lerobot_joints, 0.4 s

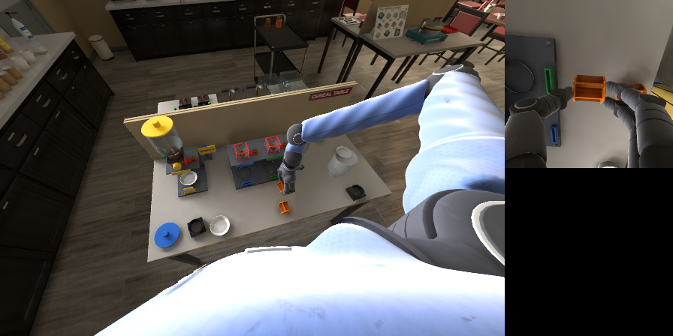R joints 81 54 -119 123 -61 -24 -27, 509 -304 97, 1 0 -100, -100 -1 -1, 50, tips 0 -36 176, 15 36 178, -15 36 178. Torso joints 865. Base. Head -15 56. Camera 125 -26 928, 54 -14 -83, -26 -97 0
{"j1.pos": 80.8, "j2.pos": 54.4, "j3.pos": -119.1, "j4.pos": 123.1, "j5.pos": -60.5, "j6.pos": -24.4, "j7.pos": -26.6, "grip.pos": 33, "thumb_x.pos": 0.0, "thumb_y.pos": -36.3, "thumb_z.pos": 176.1, "index_x.pos": 15.2, "index_y.pos": 36.3, "index_z.pos": 177.8, "middle_x.pos": -15.2, "middle_y.pos": 36.1, "middle_z.pos": 177.7, "t1.pos": 864.5, "forward.pos": 0.0, "left.pos": 0.0, "turn_left.pos": 0.0, "pan.pos": -14.9, "tilt.pos": 56.0}

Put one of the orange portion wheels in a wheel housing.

{"j1.pos": 88.7, "j2.pos": 55.5, "j3.pos": -115.6, "j4.pos": 126.8, "j5.pos": -68.6, "j6.pos": -16.8, "j7.pos": -22.0, "grip.pos": 23, "thumb_x.pos": 0.0, "thumb_y.pos": -14.7, "thumb_z.pos": 170.1, "index_x.pos": 15.2, "index_y.pos": 19.4, "index_z.pos": 173.9, "middle_x.pos": -15.2, "middle_y.pos": 19.1, "middle_z.pos": 173.7, "t1.pos": 865.1, "forward.pos": 0.0, "left.pos": 0.1, "turn_left.pos": 0.0, "pan.pos": -14.9, "tilt.pos": 56.0}
